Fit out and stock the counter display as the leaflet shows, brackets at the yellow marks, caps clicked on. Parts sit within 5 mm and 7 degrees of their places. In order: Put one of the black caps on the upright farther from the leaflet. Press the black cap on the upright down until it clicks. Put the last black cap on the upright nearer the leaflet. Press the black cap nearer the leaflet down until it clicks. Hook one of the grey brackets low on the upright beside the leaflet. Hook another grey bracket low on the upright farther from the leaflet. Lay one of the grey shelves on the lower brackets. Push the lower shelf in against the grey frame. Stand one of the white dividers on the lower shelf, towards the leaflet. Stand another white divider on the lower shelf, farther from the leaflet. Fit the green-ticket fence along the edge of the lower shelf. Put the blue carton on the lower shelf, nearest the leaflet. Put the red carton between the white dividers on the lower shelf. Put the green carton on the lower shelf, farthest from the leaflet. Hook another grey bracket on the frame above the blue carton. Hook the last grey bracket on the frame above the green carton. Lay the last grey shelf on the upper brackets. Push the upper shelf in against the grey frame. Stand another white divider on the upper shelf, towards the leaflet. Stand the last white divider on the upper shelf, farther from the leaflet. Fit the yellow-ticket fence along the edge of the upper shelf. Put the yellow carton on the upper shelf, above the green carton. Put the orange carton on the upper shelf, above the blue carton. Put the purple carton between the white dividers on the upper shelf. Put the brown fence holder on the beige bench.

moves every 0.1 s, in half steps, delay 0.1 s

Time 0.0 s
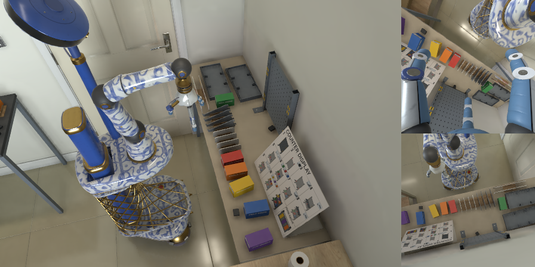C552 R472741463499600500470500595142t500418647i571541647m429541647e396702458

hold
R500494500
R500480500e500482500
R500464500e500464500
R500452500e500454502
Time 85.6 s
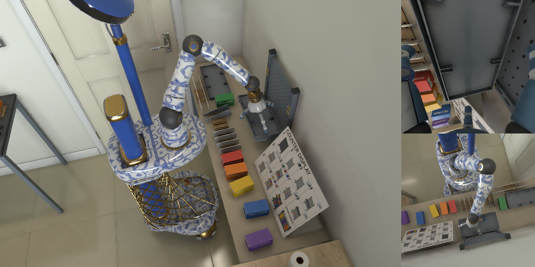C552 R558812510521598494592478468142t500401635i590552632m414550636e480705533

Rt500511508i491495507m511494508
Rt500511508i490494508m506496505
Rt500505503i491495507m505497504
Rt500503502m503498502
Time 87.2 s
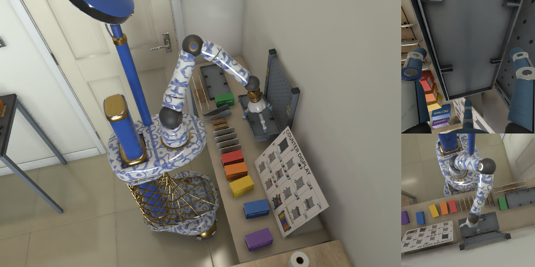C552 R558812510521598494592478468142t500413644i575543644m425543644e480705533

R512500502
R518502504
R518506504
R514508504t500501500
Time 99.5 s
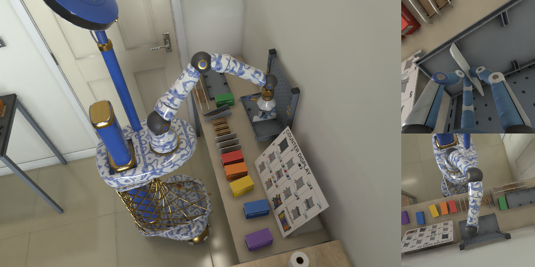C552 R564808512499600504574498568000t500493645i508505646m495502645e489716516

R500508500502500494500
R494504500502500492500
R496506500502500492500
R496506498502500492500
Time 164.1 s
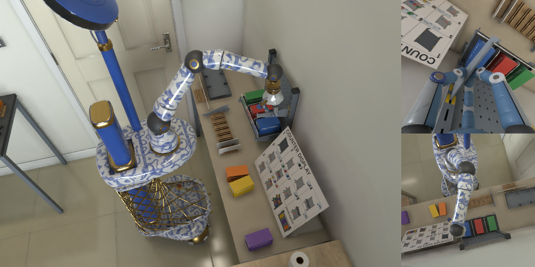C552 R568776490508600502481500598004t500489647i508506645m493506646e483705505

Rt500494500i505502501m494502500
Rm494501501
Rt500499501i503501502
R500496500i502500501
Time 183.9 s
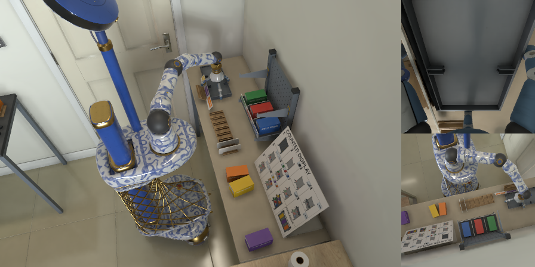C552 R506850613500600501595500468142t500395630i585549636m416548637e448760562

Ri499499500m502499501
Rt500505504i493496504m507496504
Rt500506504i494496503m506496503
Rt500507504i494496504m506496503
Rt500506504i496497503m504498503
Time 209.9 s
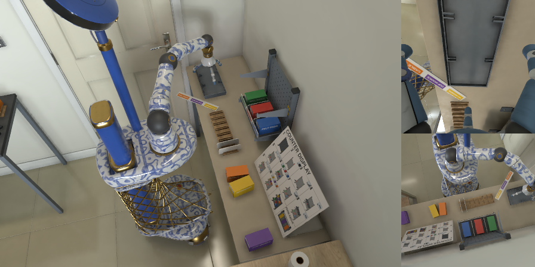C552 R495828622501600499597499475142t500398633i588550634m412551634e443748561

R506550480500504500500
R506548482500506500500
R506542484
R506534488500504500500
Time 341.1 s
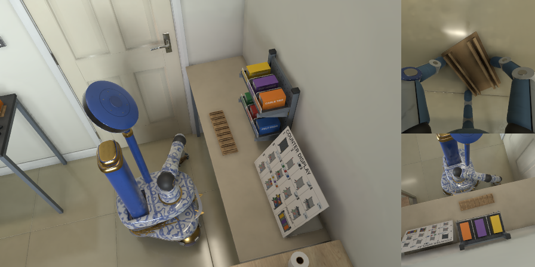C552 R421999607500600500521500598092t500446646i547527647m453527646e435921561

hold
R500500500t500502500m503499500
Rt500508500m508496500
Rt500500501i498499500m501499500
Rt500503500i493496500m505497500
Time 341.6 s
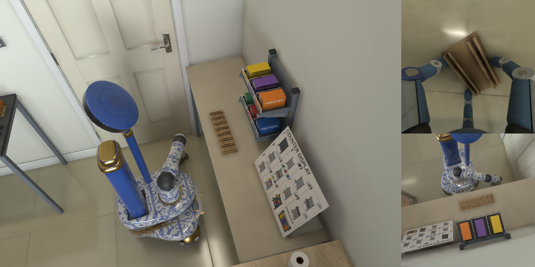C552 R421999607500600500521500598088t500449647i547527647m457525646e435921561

Rt500503500i492495500m505497500
Rt500506499i490495499m507496499
R500498500t500507499i489494499m508496499
R500486500t500508500i489494499m509496499
R500470500t500509500i487493499m511495499e510474502
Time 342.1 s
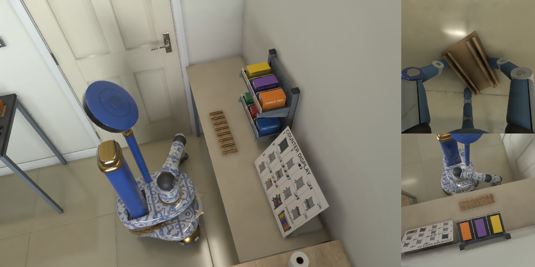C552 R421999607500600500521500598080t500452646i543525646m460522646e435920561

R500458500t500509499i486492498m512495498
R500454500t500507499i485492498m512496498
R498456500t500511498i481489497m515495497
R500466500m511497498
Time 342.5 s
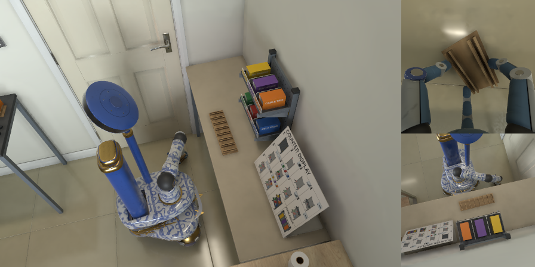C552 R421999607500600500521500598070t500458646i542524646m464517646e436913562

R500480500t500506499i485491498m508500499
Rt500502500i488492498m503504500
Rt500500501i490493499m502506501
Rt500499500i491494499m501507501
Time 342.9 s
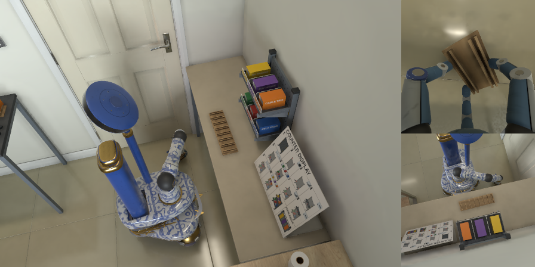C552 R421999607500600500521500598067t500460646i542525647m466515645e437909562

Rt500499500i493495499m500506500
R500496500t500498500m500505500
R500490500i494496499m500504500e502492500
R500482500i492495499m502503500e502484500
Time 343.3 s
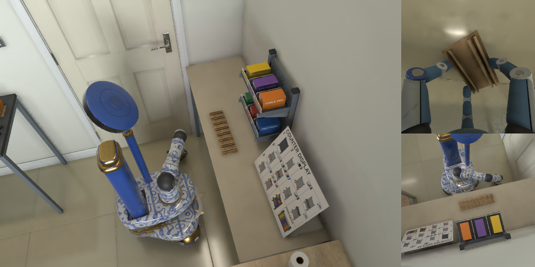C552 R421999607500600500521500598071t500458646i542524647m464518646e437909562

R500476500t500504499i489493498m506500499e502478500
R500472500t500506499i486492498m509498499e502470498
R500464500t500507499i485492498m510498499e498464500
R500456500t500505499i486492498m508499499e500456500
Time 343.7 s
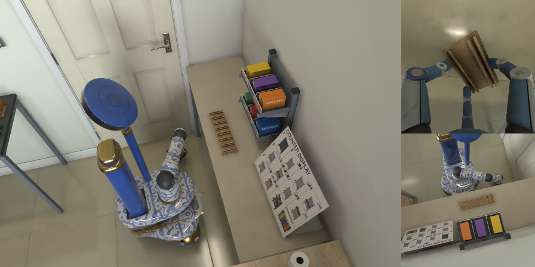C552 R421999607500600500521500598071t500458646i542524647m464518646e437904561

R500450500t500503499i488493498m505501499e502452500
R500446500t500501500i490494499m503502500e502448500
R500450500i491495499m502503500e500450500
R500452500t500501500i492495499m501503500e500452500
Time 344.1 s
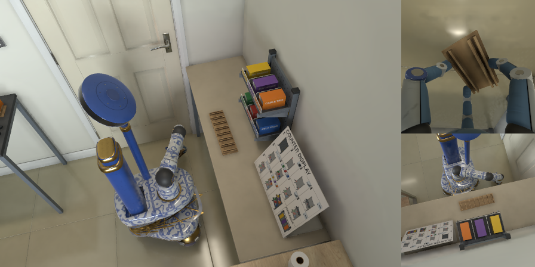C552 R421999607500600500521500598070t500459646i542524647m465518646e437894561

R500454500t500501500e500454500
R500452500i493496500e500452500
R500450500e500450500
R500452500i491495499m503502500e500452500
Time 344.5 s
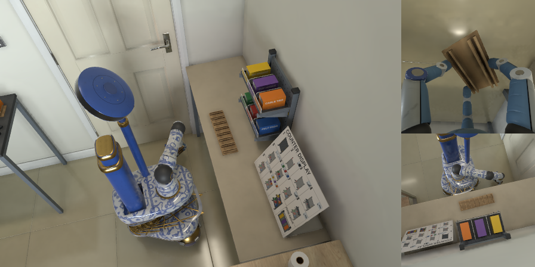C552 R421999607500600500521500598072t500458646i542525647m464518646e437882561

R500454500m504501500e500454500
R500454500t500502500i490494499e500454500
R500452500e500452500
R500452500e500452500
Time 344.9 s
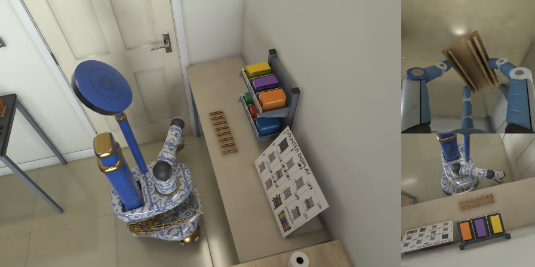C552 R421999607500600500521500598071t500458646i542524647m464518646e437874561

R500450500t500501500i492495499m503502500e500450500
R500450500m502503500e502450500
R500450500t500500499e502450500
R500454500e500454500
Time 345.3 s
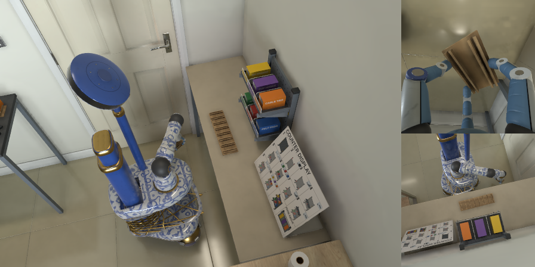C552 R421991607500600500521500598071t500458647i542524647m464518647e437864561

R500454500i493496500m501503500e500452500
R500452498t500501500i492495499m503502499e500452500
R500454500t500504500i488493498m506500499e500454500
R500458500t500506500i486492498m509499499e500458500
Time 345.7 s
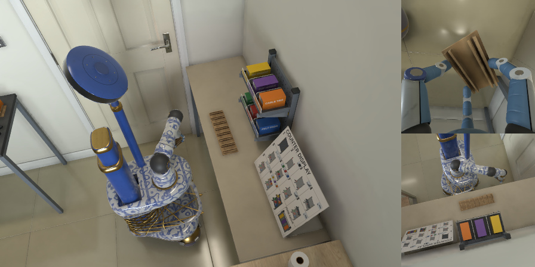C552 R421982607500600500521500598072t500458646i542524647m463518646e437854561

R500456500t500507499i484491497m510498498e500456500
R500452500t500505499i486492498m509499499e500452500
R500448500t500504499i487493498m507500499e502448500
R500450500t500502499i488493498m505502499e502450500
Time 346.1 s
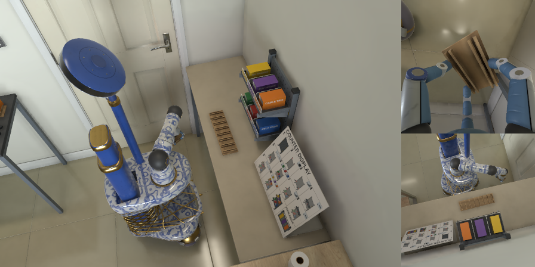C552 R421972607500600500521500598069t500459646i542524647m465517646e437845561

R500452500t500501500i490494499m503503500e500452500
R500452500i491495499e500452500
R500450500t500500501m502503500e500450500
R500452500i492495499e500452500
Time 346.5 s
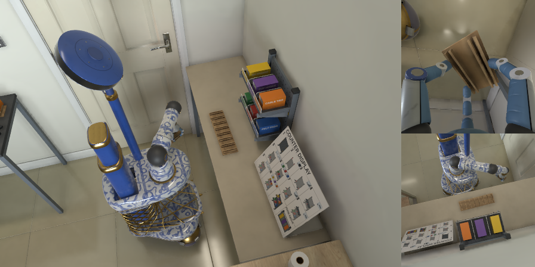C552 R421962607500600500521500598071t500458646i542525647m464518646e437835561

R500452500e500452500
R500452500t500500499i493496499m501504500e500452500
R500452500e500452500
R500454500i494496499e500454500
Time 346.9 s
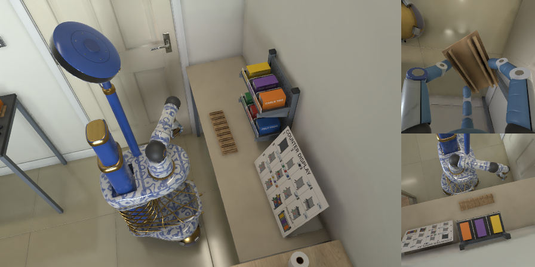C552 R421952607500600500521500598071t500458647i542525647m464518646e437825561

R500454500t500502500i490494499m505501500e502454500
R500456500t500506500i486491498m509498499e500456500
R500460500t500509499i482490497m513496498e500460500
R500466500t500507499i484491497m510497498e500466500
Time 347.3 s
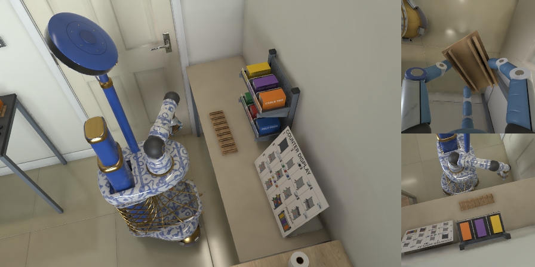C552 R421943607500600500521500598071t500458646i542524647m464518646e437815561

R500474500t500504499i487493498m507500499e502476500
R500482498t500501500i490493499m503503500e500478502
R500488498t500500499i491494499m502505500
R500492500t500499500i492495499m501505500
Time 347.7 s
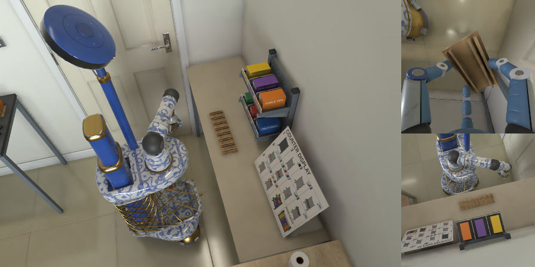C552 R421937607500600500521500598069t500459646i542525647m465516646e437810561

Ri493495499m500505500
Rt500499500i494496499
Ri493495499m502503500
Rt500503499i489493498m506501499
Rt500507499i485491498m510498498
R500490500t500509499i483490497m512497498e502492500
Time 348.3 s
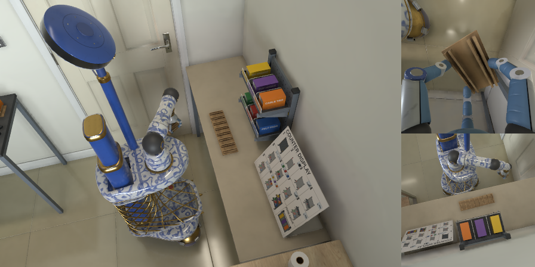C552 R421937607500600500521500598072t500457646i542524647m463519646e437809562

R500478500t500507499i484491497m511497498
R502466500t500505499i486492498m508499499e500466500
R500458500t500502500i488493499m504502500e500456500
R500444500t500501500i490494499m503504500e500446500
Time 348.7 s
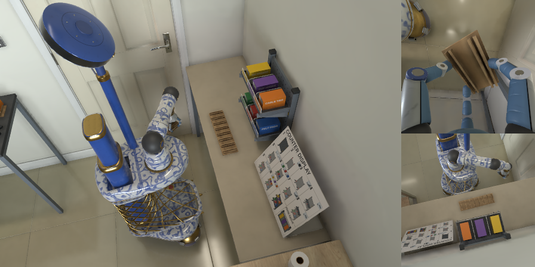C552 R421933607500600500521500598069t500460646i542524647m465516646e437805561

R500452498t500499500i491495499m501505500e500452500
R500456500i492495499e500456500
R500458500e500458500
R500452500e500452500
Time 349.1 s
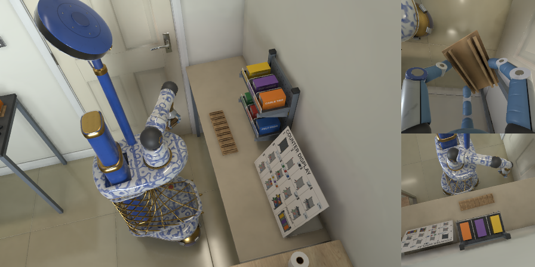C552 R421923607500600500521500598071t500458646i542524647m464518646e437795561

R500452500t500502500i491494499m504502500e500452500
R500452500t500503500i489494499m505501500e500452500
R500454500t500504499i488493498m506500499e502454500
R500452500t500503499i489494498m505501499e502452500
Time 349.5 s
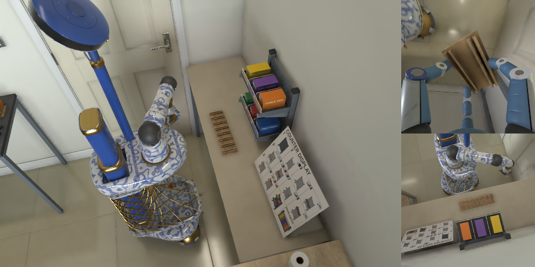C552 R421913607500600500521500598071t500458646i542524647m464518646e437785561

R500450500t500502500e500450500
R500450500t500501500i491495499m503502500e500450500
R500452498e500452500
R500456498t500501500m502503500e500456500
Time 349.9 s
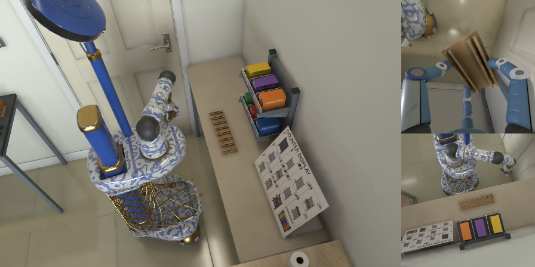C552 R421903607500600500521500598071t500458646i542524647m464518646e437775561

R500464500i492495499e500464500
R500474500e500474500
Ri491495499m503502500e502486502
R500496500m504502500
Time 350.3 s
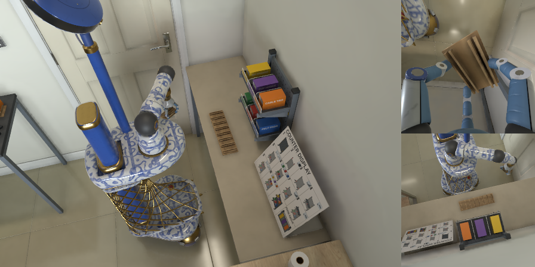C552 R421895607500600500521500598071t500458646i542525647m464518646e437768561

hold
hold
Rm503502500
R500496500i492495499
R504480500500496500500
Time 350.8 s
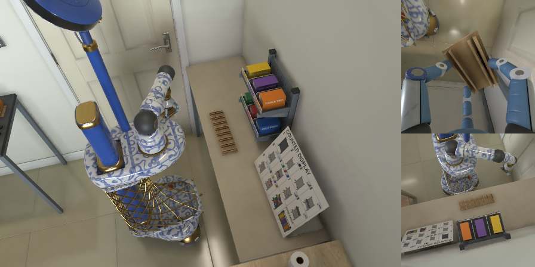C552 R421895607500600500521500598071t500458646i542525647m464518647e437768561

R508458498500490500500
R512430498500482500500t500501500m502503500
R516408500500476500500
R518394500500474500500
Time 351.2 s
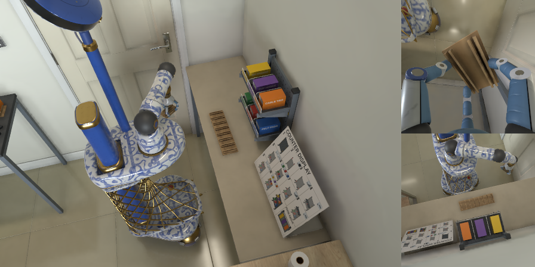C552 R422887607500600500514500599071t500458646i542525647m464518647e440760561

R518390498500474500500
R520388498500472500500
R522388498500470500500
R524390498500470500500
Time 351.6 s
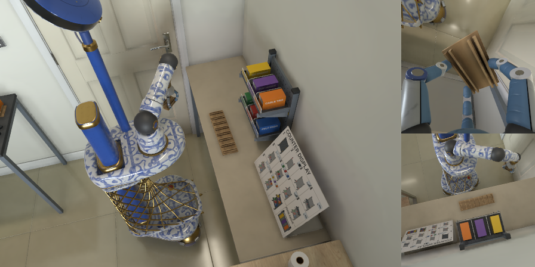C552 R426865606500600501495499600071t500458647i542525647m464518647e446742555

R528392497498470498500
R542398497498468498500
R560410497500468500500
R584432494500466500500e555476451
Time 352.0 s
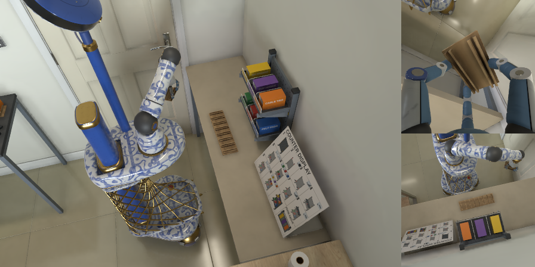C552 R432843606501600501473499596072t500458647i542525647m464518647e452728546

R598454492500468500500e559494457
R604478492500472498500e555506465
R602494494500476498500
R598502494500478498500
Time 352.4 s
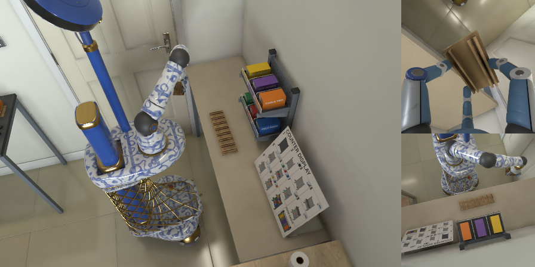C552 R451832604501600502451499587072t500458647i542525647m464518647e463725537

R594506492500478500500
R594508492500480498500
R590512494500480498500
R568528495500484498500
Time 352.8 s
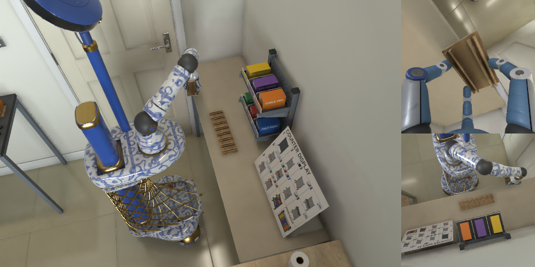C552 R471834603501600502438499579072t500458647i542525647m464518647e472730532

R542548497
R518554500502496500500
R506548500
R500536498
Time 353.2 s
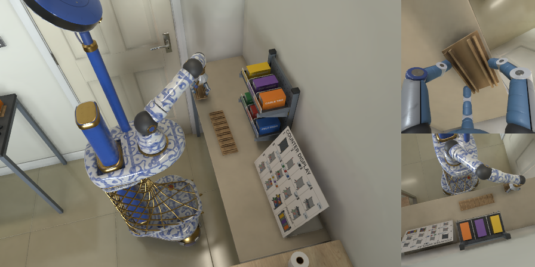C552 R481842602501600502432499574072t500458647i542525647m464518647e477737532

R498526500t501500500i494497500m502502500
Ri498499500m501501500
R500504500i501500500m499500500
Rt500499500i501500500m499501500
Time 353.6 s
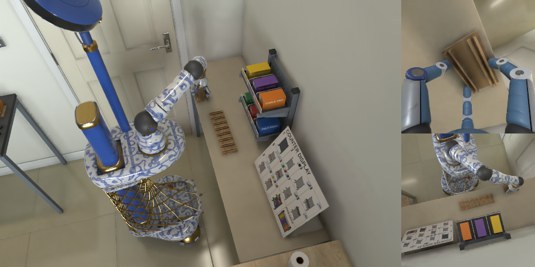C552 R481848602501600502432499573072t500458647i543525647m463518647e477741534

Rt500498500i501500500m498501500
Rt500496500i502501500m497502500
Rt500492500i504503500m494504500
Rt500485500i509505500m490508500
Rt500486500i509505500m489508500
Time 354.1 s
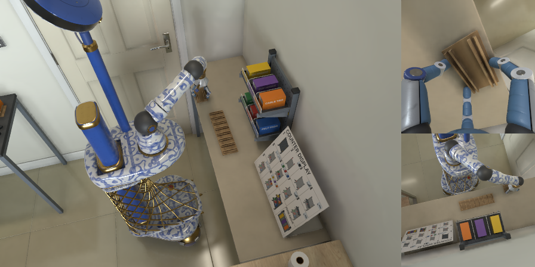C552 R481848602501600502432499573079t500454647i545526647m460520647e477741534

Rt500492500i505503500m492506500
Rt500498500i500500499
Ri498498500m499502500
R500498500
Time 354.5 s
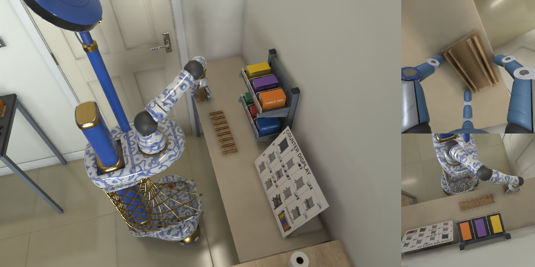C552 R481848602501600502432499573101t500441647i552530647m450528647e477741533

R500486500i499499500
R500470500
R500460498
R500456500e500480490
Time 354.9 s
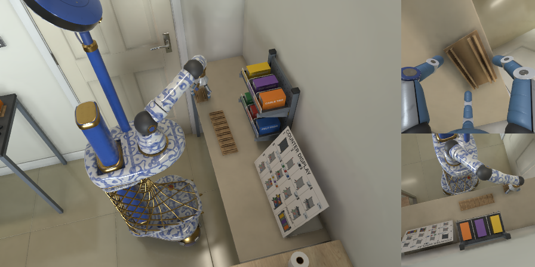C552 R481844602501600502432499573100t500442647i551529647m450529647e477739533

R500462500e500484490
R500470500e500486492
R500482498e500492496
hold
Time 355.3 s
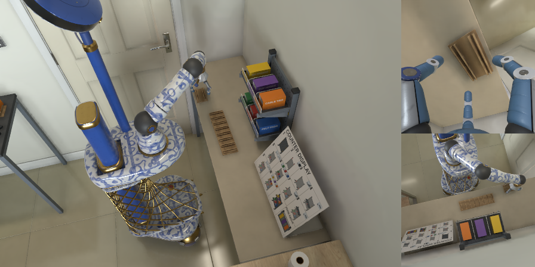C552 R481837602501600502432499573100t500442647i550529647m450529647e477735531

hold
hold
B502500500
B510501500
B520503500
